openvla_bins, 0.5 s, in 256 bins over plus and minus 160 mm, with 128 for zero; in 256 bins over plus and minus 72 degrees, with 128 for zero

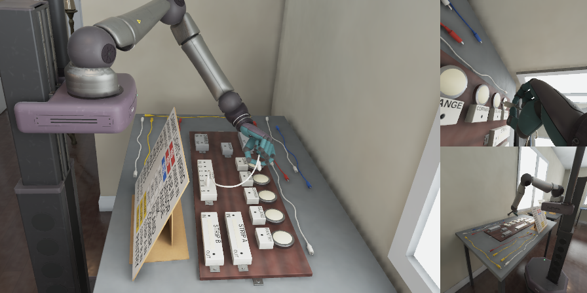R 120 62 1180, -12 96 -27, 95 4 -30, 0, tips 17 35 106, 18 56 108, 6 45 63, -10 43 56, -22 42 51. Base. Camera 1510, 6 -89 -46

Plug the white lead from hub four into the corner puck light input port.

116 159 132 109 118 138 0 128 126 129 128 130 129 128 128 130 128 128 129 128 128 129 128 128 128
